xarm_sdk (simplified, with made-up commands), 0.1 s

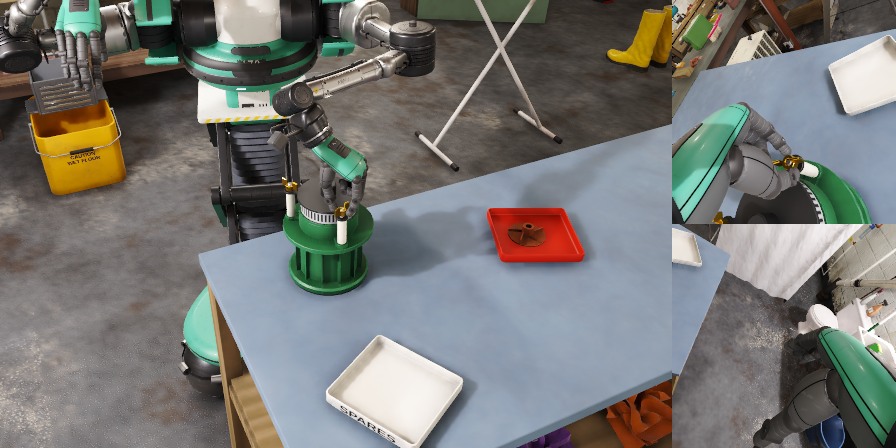R 362 -283 1240, 1 -1 -100, 100 0 1, 96, tips 15 -12 123, 21 106 124, 4 106 125, -13 107 122, -28 104 102. L 578 146 1037, 2 -1 -100, -49 -87 0, 7, tips 14 -30 125, 15 -61 126, 7 -44 67, -10 -41 59, -22 -41 53. Base. Camera 1574 -7 1782, -78 11 -61, 13 99 1
right.set_servo_cartesian([361.8, -283.2, 1240.5, 179.7, 0.5, 90.0])
right.set_gripper_position(850)
right.move_thumb(14.9, -12.0, 123.1)
right.move_index(21.1, 105.6, 124.2)
right.move_middle(3.9, 106.3, 125.3)
right.move_ring(-12.6, 106.7, 121.6)
right.move_little(-28.1, 104.4, 102.2)
left.set_servo_cartesian([577.5, 146.1, 1037.3, -179.9, -1.1, -29.6])
left.set_gripper_position(64)
left.move_thumb(14.5, -29.8, 125.0)
left.move_index(15.4, -60.5, 125.9)
left.move_middle(6.7, -43.7, 66.6)
left.move_ring(-10.3, -41.4, 59.1)
left.move_little(-21.6, -41.1, 53.2)
base.move(0.0, 0.0, 0.0)

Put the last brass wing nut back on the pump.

right.set_servo_cartesian([362.0, -283.0, 1240.5, 179.7, 0.5, 90.0])
left.set_servo_cartesian([577.6, 146.3, 1037.0, -179.9, -1.1, -29.6])
left.set_gripper_position(110)
left.move_thumb(15.0, -24.8, 124.5)
left.move_index(15.0, -66.6, 125.5)
left.move_middle(6.6, -43.6, 67.5)
left.move_ring(-10.4, -41.5, 60.1)
left.move_little(-21.3, -41.1, 54.1)
base.move(0.1, 0.0, 0.0)
